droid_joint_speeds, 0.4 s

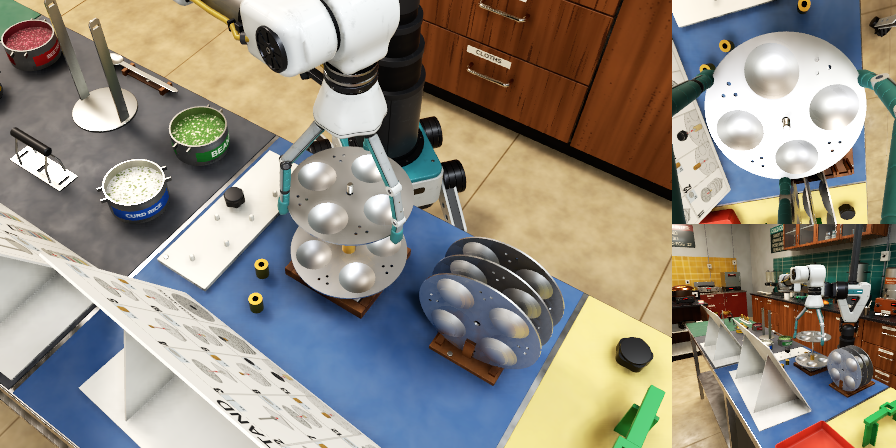R joints 109 47 -93 69 -84 99 116, 643 -303 160, 0 0 -100, 7 100 0, 161, tips 0 -86 200, 75 45 200, -75 45 199. Torso joints 286. Base. Camera 1222 -485 879, -59 17 -79, 28 96 0

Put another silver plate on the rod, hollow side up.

[-0.07, 0.02, -0.01, 0.03, -0.02, -0.08, 0.01, 0.16, 0.000, 0.000, 0.000, 0.000, 0.000, 0.000, 0.000, 0.000, 0.000, 0.000, 0.000, 0.000, 0.000]
